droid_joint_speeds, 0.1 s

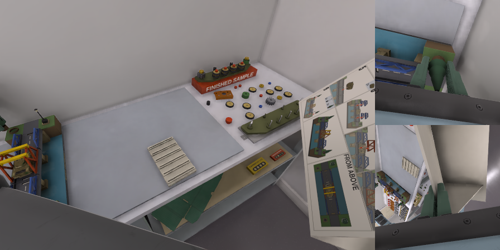R joints 128 62 -83 79 -56 101 -146, 480 -365 1255, 5 51 -86, -7 -86 -51, 3. L joints 77 78 -56 48 -97 90 103, 374 755 974, 1 -1 -100, 72 70 0, 30. Torso joints 480. Base. Head 15 46. Camera 139 21 1403, 67 18 -72, 26 -97 0

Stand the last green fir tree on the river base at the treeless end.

[0.00, 0.00, 0.00, 0.00, 0.00, 0.00, 0.00, 0.97, -0.04, -0.09, 0.00, -0.03, -0.01, -0.06, 0.05, 0.78, 0.000, 0.000, 0.000, 0.00, 0.00, 0.00]
